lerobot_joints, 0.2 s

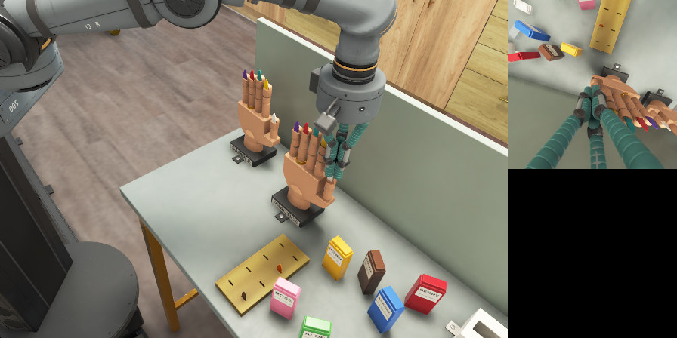R joints 11 -15 66 36 -29 89 -129, 740 -14 181, 5 -5 -100, -96 -29 -3, 2. Torso joints 830. Base. Camera 625 -529 682, -5 70 -71, 99 11 4
{"j1.pos": 11.4, "j2.pos": -14.8, "j3.pos": 66.0, "j4.pos": 36.5, "j5.pos": -29.1, "j6.pos": 89.1, "j7.pos": -128.8, "grip.pos": 2, "t1.pos": 829.7, "forward.pos": 0.0, "left.pos": 0.0, "turn_left.pos": 0.0}

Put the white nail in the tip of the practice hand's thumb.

{"j1.pos": 11.3, "j2.pos": -14.8, "j3.pos": 66.6, "j4.pos": 36.2, "j5.pos": -28.9, "j6.pos": 88.6, "j7.pos": -128.5, "grip.pos": 0, "t1.pos": 829.7, "forward.pos": 0.0, "left.pos": 0.0, "turn_left.pos": 0.0}
